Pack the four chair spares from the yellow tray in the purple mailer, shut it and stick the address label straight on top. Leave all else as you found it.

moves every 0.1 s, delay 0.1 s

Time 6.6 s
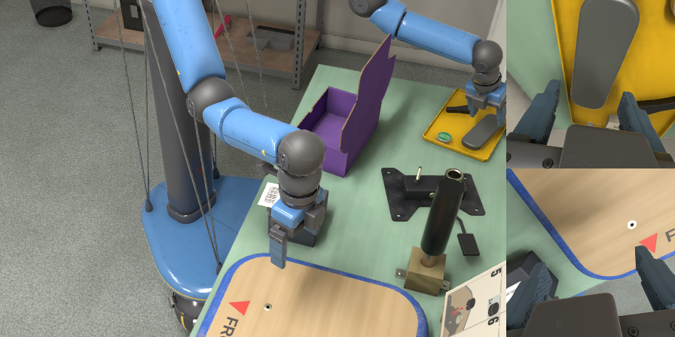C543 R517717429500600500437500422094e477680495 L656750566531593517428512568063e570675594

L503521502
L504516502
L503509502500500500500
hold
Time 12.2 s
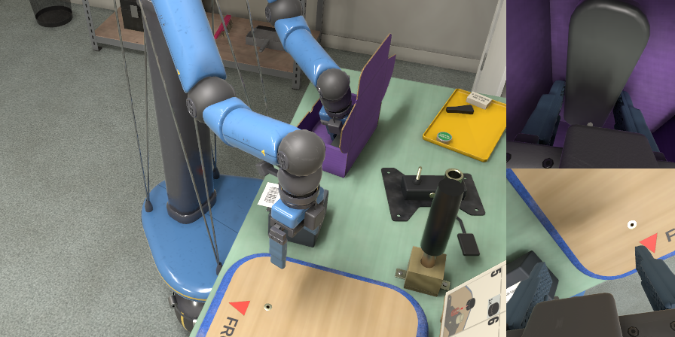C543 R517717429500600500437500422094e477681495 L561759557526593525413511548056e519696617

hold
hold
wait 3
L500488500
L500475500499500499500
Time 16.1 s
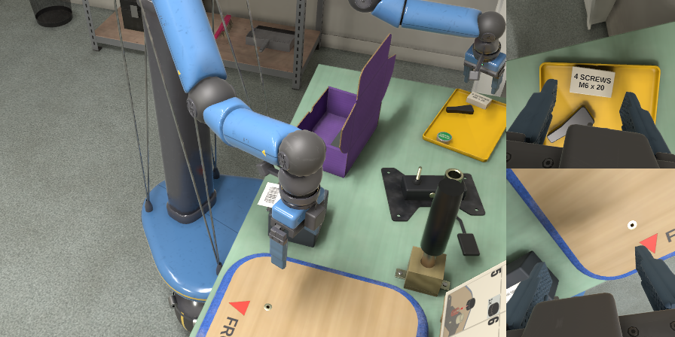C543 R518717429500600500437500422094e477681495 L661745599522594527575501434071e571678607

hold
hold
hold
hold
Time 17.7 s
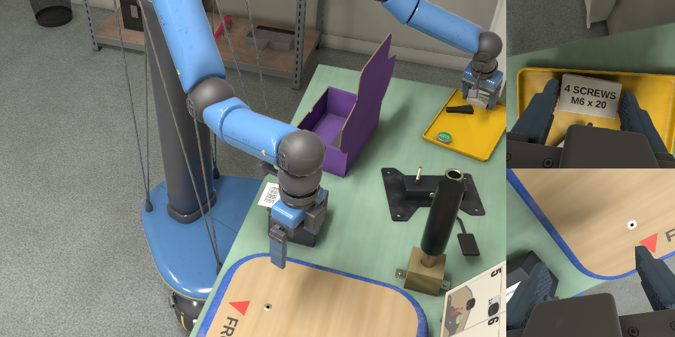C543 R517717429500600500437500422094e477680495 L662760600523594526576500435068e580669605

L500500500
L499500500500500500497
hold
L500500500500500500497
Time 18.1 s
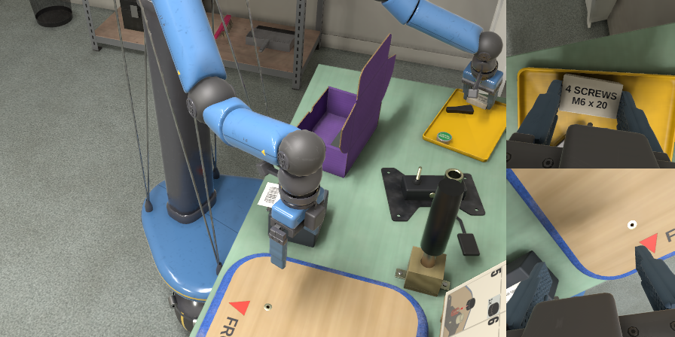C543 R517717429500600500437500422094e477680495 L662760600522594526576500435061e580669605

hold
L500498500
L500490500
L500482500
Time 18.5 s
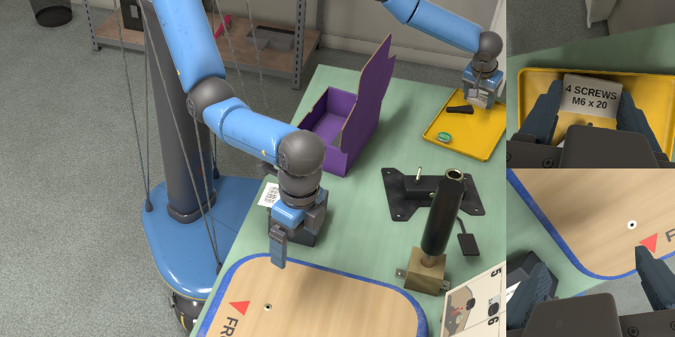C543 R517717429500600500437500422094e477680495 L662759600522594526576501435060e580669605

L499475500
L499474500
L500483500
L500494501
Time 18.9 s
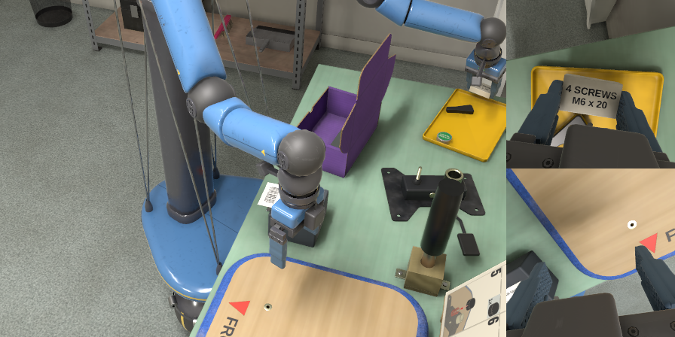C543 R517717429500600500437500422094e477680495 L662749600522594526576500435060e575675606

hold
hold
L489495503499504500500
L476489507498508501500
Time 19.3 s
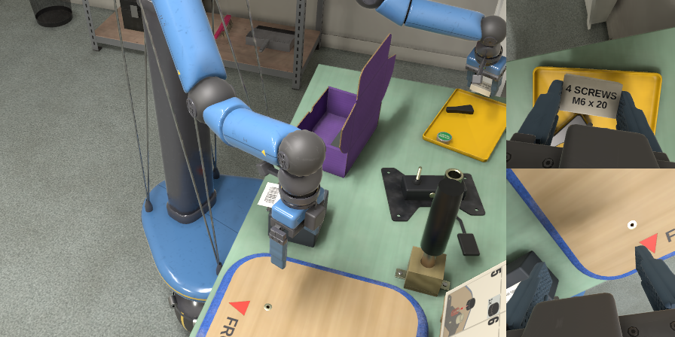C543 R518717429500600500437500422094e477680495 L662748600522594526575500434060e574675606

L464486510497512503500
L457483512497515503500
L453483513497516503500
L451484512497516504500
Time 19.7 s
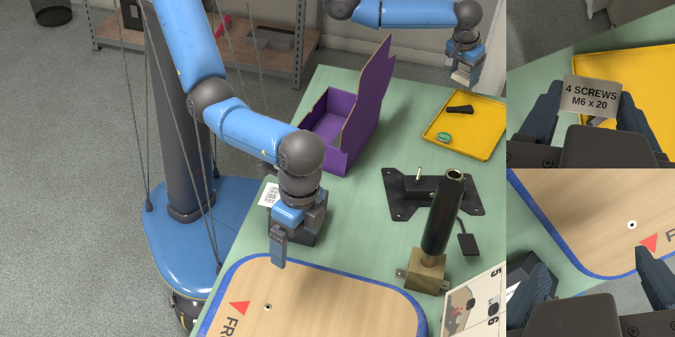C543 R517717429500600500437500422094e477680495 L646742605523596517561499421060e557687613

L450485510498517504500
L450487509498517503500
L449489506498516502500
L448490504499516502500
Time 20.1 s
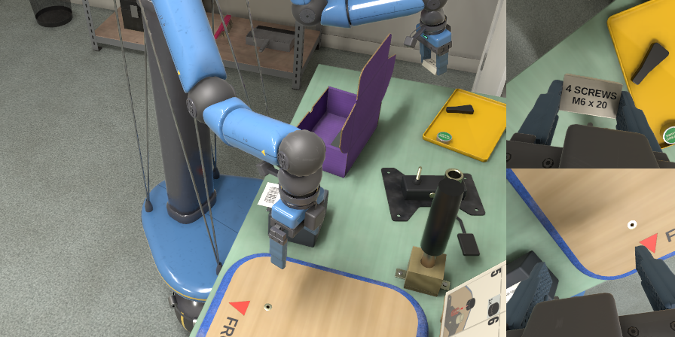C543 R517717429500600500437500422094e477680495 L621735609522597507537498407060e531696620

L448492501500516502500
L448495496500516501500
L449496490501516500500
L451497484501516500500
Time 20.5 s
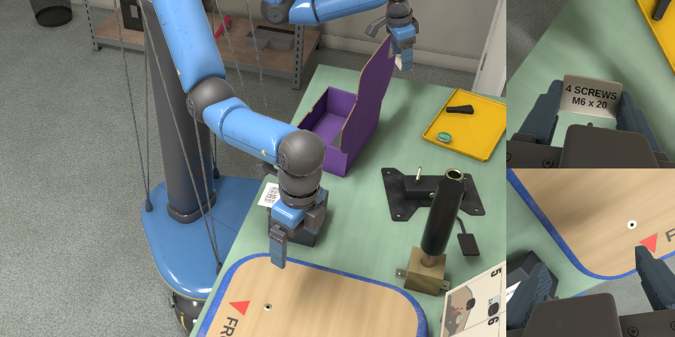C543 R517717429500600500437500422094e477680495 L601732608523597502516498401060e515697623

L454498478501516500500
L457499472500516499500
L462499466500515498500
L467500460500514498500
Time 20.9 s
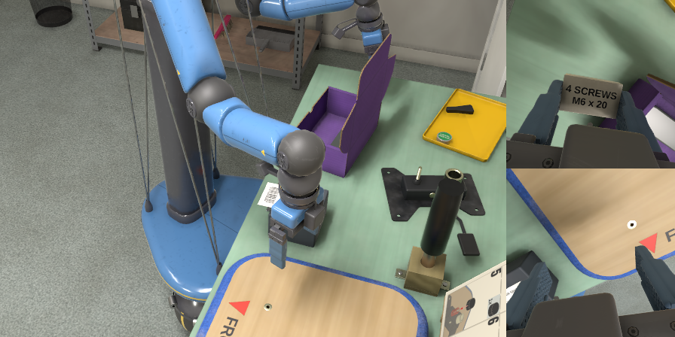C543 R517717429500600500437500422094e477680495 L581731598524597498492500400060e498694631

L471501456499514498500
L473502454499514497500
L474502452499514497500
L476502452498513497500
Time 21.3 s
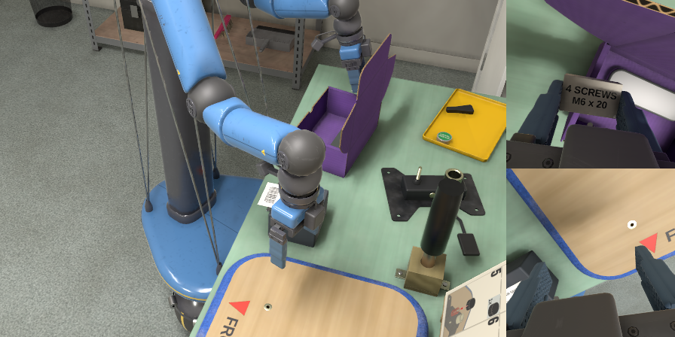C543 R517717429500600500437500422094e477680495 L569731579528596493471501404060e500693641

L477503452498513497500
L478508453498512497500
L486523464498509498500
L494538478498505500500
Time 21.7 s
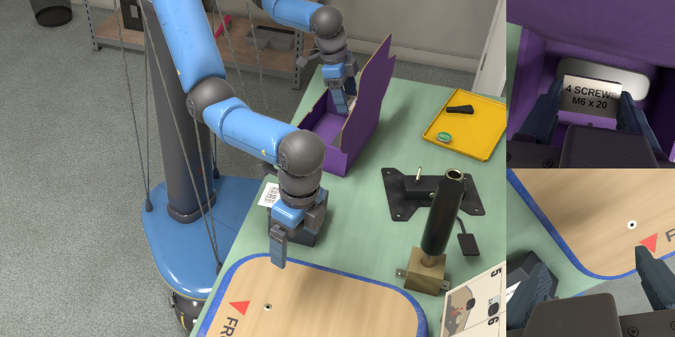C543 R517717429500600500437500422094e477680495 L559734559531594485454501411060e510694640

L499543490499502500500
L500539496
L500529498
L500519499499500500507
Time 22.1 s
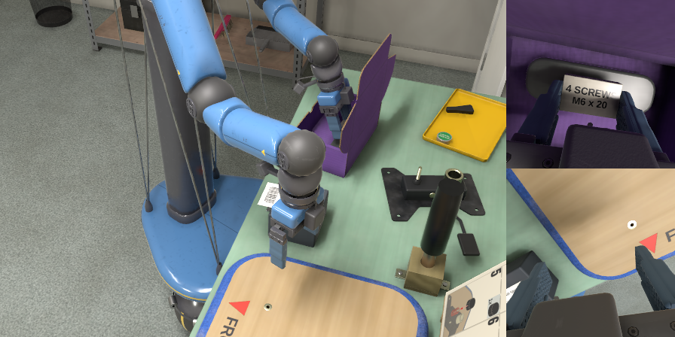C543 R517717429500600500437500422094e477681495 L558753555530594484451501413060e511695639

L500509500
L500503501
hold
hold
hold
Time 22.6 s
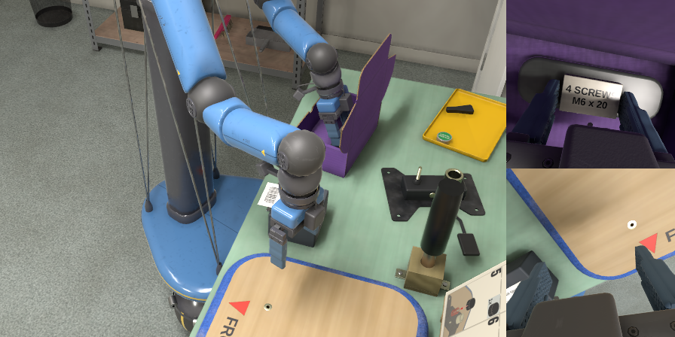C543 R517717429500600500437500422094e477680495 L558755555530594483451500413067e511695639

L500487500
L500473500
L499462501
L499455504501500501479
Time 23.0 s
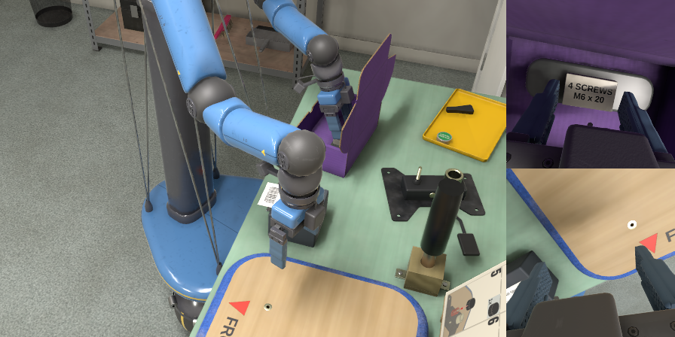C543 R517717429500600500437500422094e477680495 L558748555530594483451500413067e511695639

L505461518501499502500
L514473532501497504500
L521486542502495505500
L525496547502495505500
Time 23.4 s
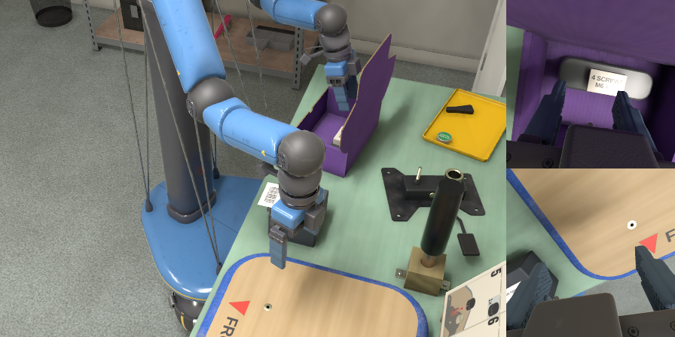C543 R517717429500600500437500422094e477681495 L562733565527595485454499411047e508694641

L526500548502495505500
L527500547501495505500
L528501546501495505500
L530502545501494504500
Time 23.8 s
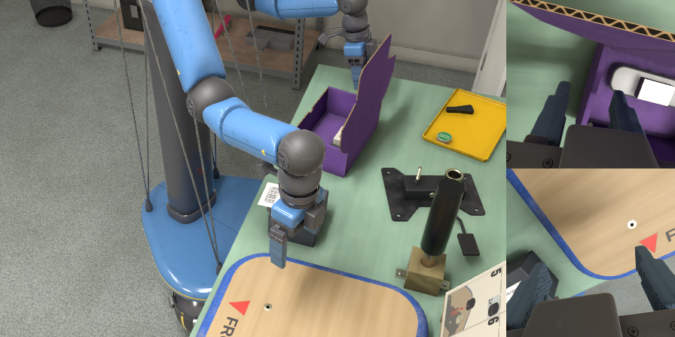C543 R517717429500600500437500422094e477680495 L574732585519597488460496408046e498693637

L535503540502493504500
L540504535502493505500
L546506527502493505500
L550507519502492504500
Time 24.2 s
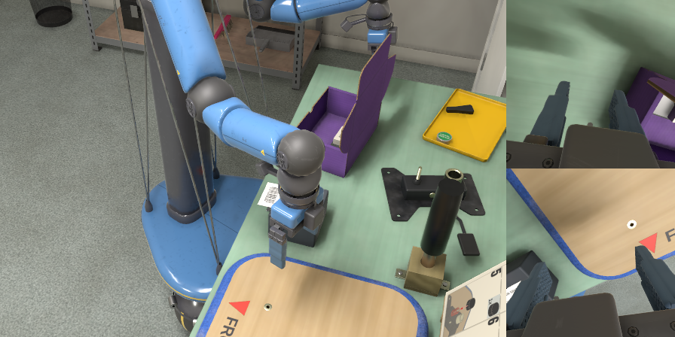C543 R517717429500600500437500422094e477681495 L589733602513599490470495405046e504695626

L552507508502491504500
L552508499502491504500
L551508491503492503500
L550509486503493503500
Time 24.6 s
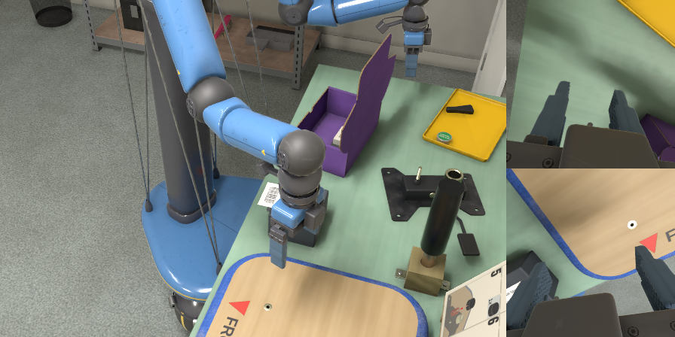C543 R517717429500600500437500422094e477681495 L612737604508600494483496402046e527696621

L549509483502493503500
L548510483502492503500
L547511482501492502500
L545512481501493502500
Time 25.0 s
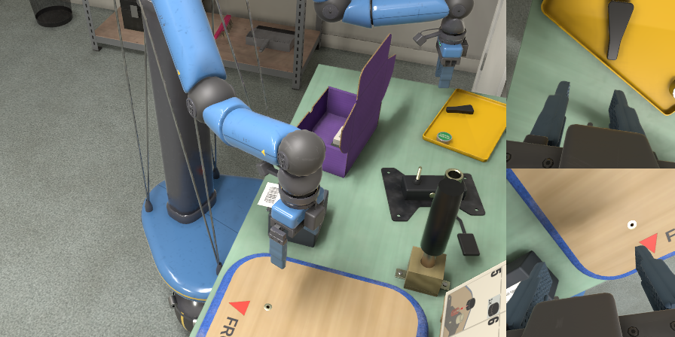C543 R517717429500600500437500422094e477681495 L634742597503600499494499400046e551690615

L537510484501495502500
L527507488501496501500
L514504494
hold
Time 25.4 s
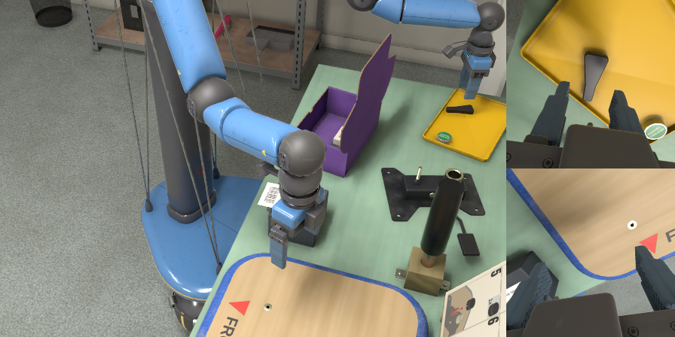C543 R518717429500600500437500422094e477681495 L648746591500600501502501400046e570679610

hold
hold
hold
hold
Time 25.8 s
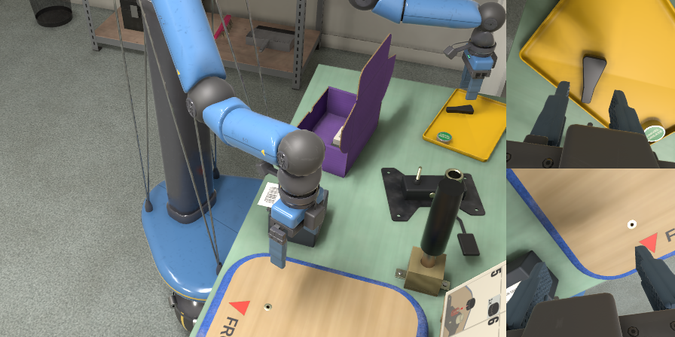C543 R517717429500600500437500422094e477680495 L648746591500600500502500400046e571678610

L499509499500500500497
L497518499499501500497
L497524500
L499527500500500500500
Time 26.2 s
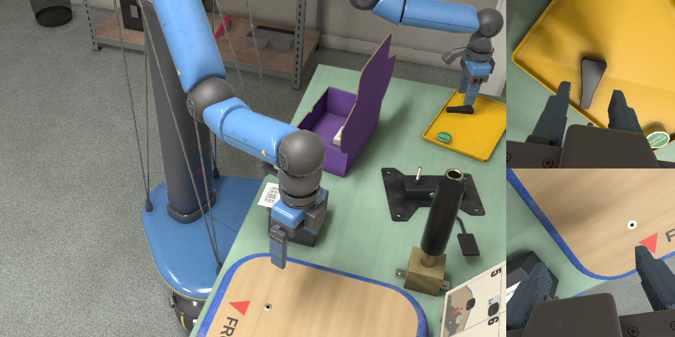C543 R517717429500600500437500422094e477681495 L648751591500600500501500400043e571678609

L500524500
L500517500
L500509500
hold
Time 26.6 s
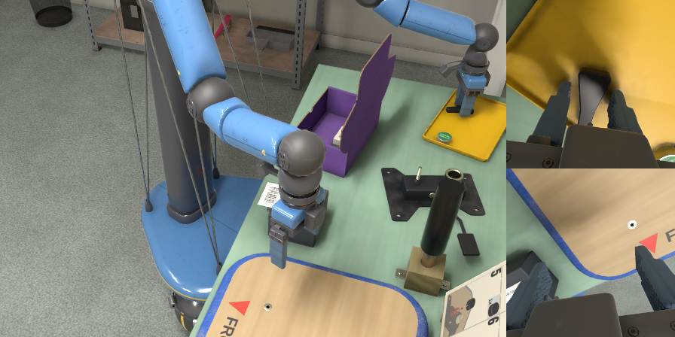C543 R517717429500600500437500422094e477680495 L648761591500600500501500400043e574676609

hold
L499500500500500500482
hold
hold
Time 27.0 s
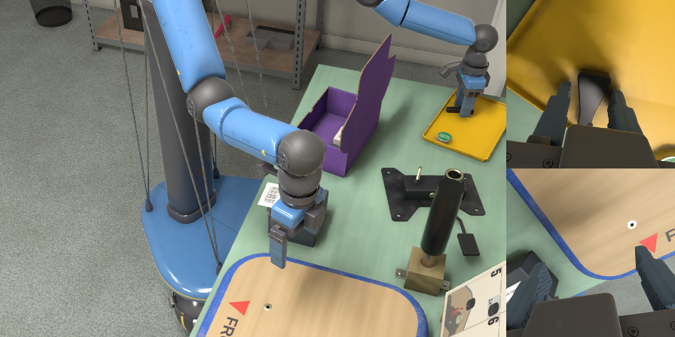C543 R517717429500600500437500422094e477680495 L648761591500600500501500400043e574675609

hold
hold
hold
L500498500
L500490500
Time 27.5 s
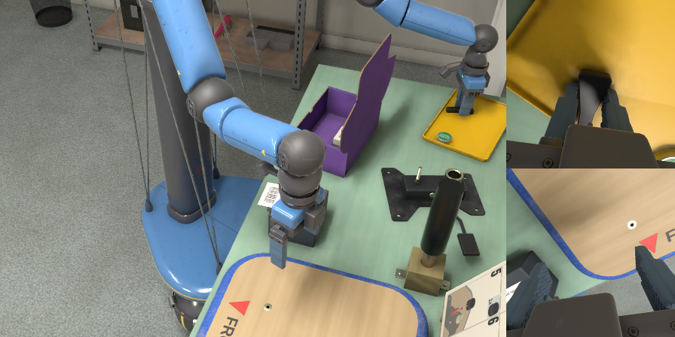C543 R517717429500600500437500422094e477681495 L648761591500600500501500400029e574675609

L500481500
L500475500
L499474501
L499483501
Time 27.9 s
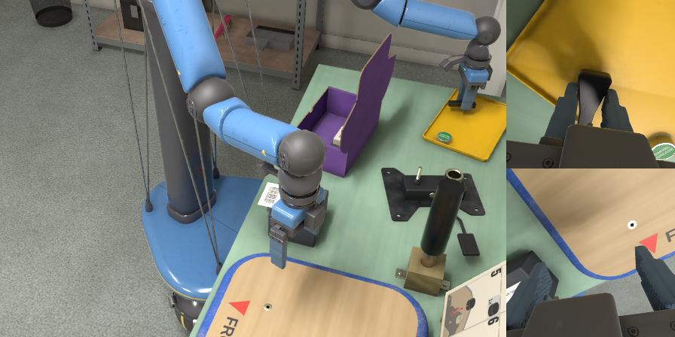C543 R517717429500600500437500422094e477680495 L648754590500600500501500400029e572678609

L500494500
hold
hold
L489495504499497499500
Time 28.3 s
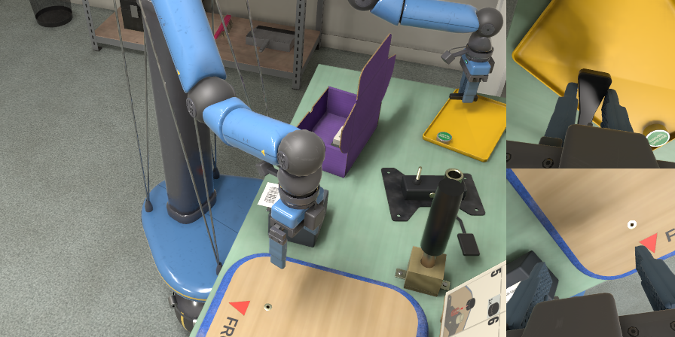C543 R517717429500600500437500422094e477680495 L647749591500600500501500400029e571678610

L476490507497493499500
L464486511496489500500
L458482513496487500500
L454482514496486499500
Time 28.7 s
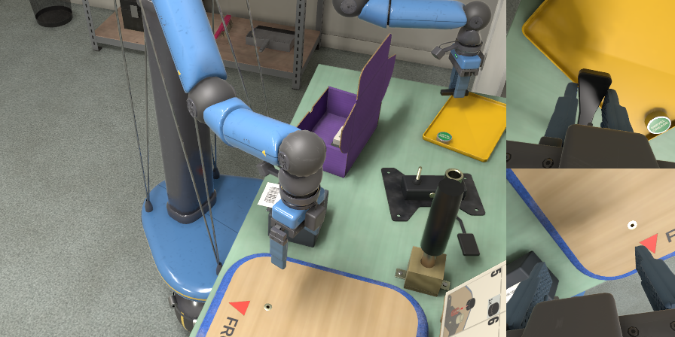C543 R518717429500600500437500422094e477680495 L639746593501600496511496401029e560686613

L453482513495486499500
L453483512495486499500
L453483511496485500500
L453484510497485500500
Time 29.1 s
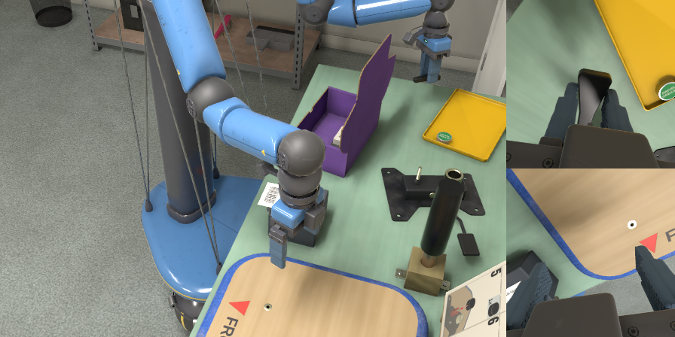C543 R517717429500600500437500422094e477680495 L618738599505599490531489406029e538694619

L452485507497485499500
L451487502498484500500
L451490496499484501500
L451495488500484502500
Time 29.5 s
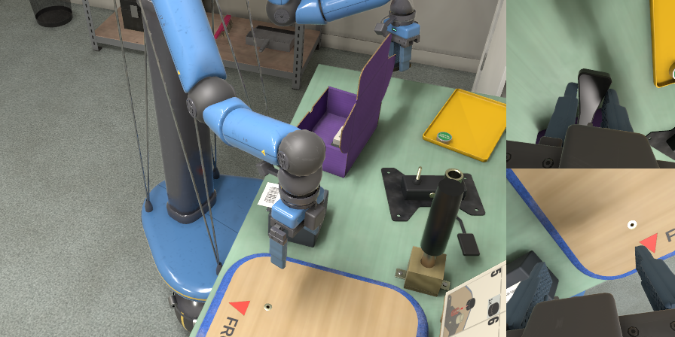C543 R517717429500600500437500422094e477680495 L597731602509599487552484416029e517697623

L453498480500484503500
L457501474501485503500
L459504470502486503500
L461505467501486504500
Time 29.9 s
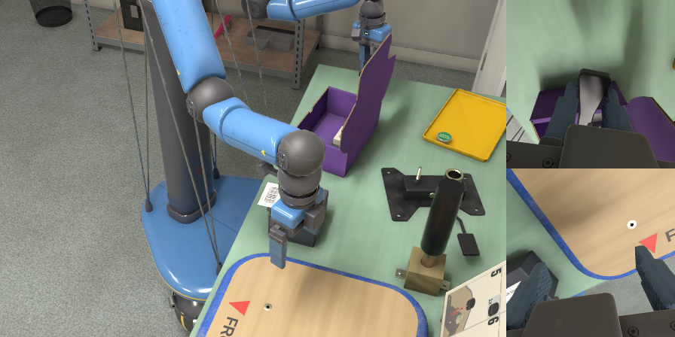C543 R517717429500600500437500422094e477680495 L577730594509599491571487431029e502695629

L462507467501486505500
L466516469502488505500
L471527474503490504500
L482538485503494504500
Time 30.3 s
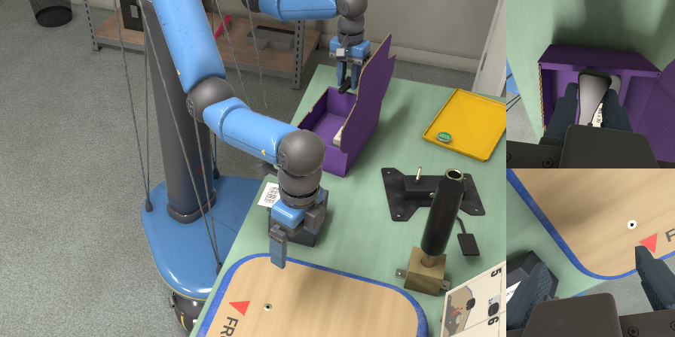C543 R517717429500600500437500422094e477680495 L560734580505600496584494447029e503694637

L492546495502498503500
L497545499501500502500
L499538500
L500527500500500500500
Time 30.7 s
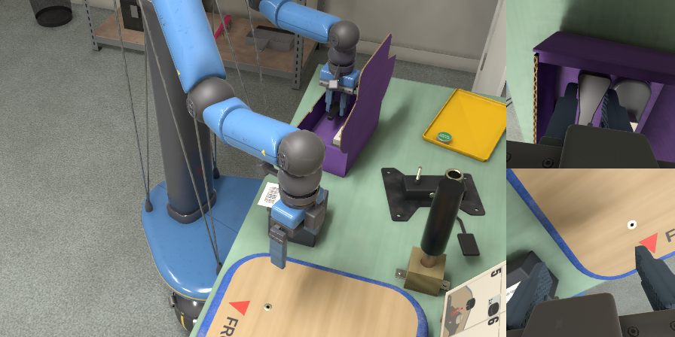C543 R517717429500600500437500422094e477681495 L555754576500600500587500451029e505694638

L500518500500500500510
L500509500500500500507
hold
hold
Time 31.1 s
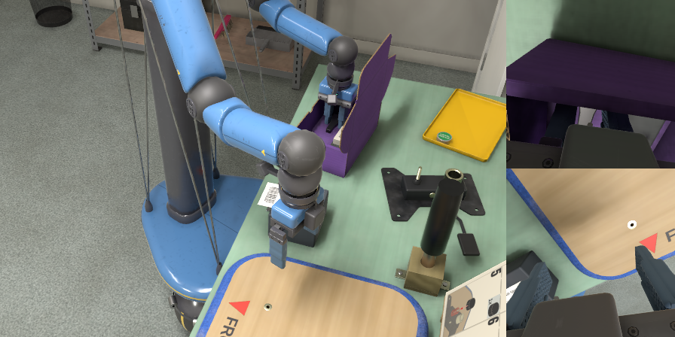C543 R517717429500600500437500422094e477681495 L555761576500600500587500451029e505694638

hold
hold
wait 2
L500488500
L500474500
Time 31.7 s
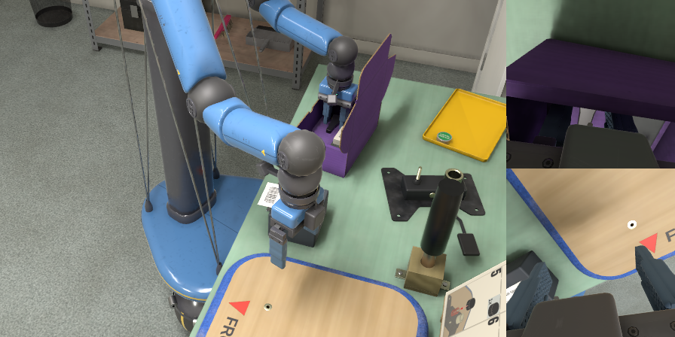C543 R517717429500600500437500422094e477680495 L555761576500600500587500451036e505694638

L501461499499500499500
L502454500498501498521
L506453503497505498500
L511458508498510497500
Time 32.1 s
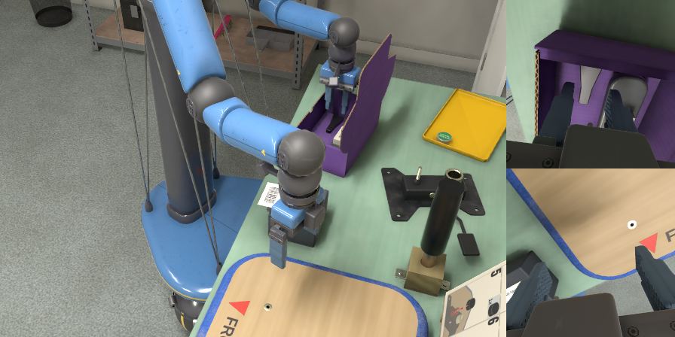C543 R517717429500600500437500422094e477680495 L556745576502600498587497451036e504694639

L518472515498518496500
L523487522499525496500
L525496526500529496500
L525500526500530496500
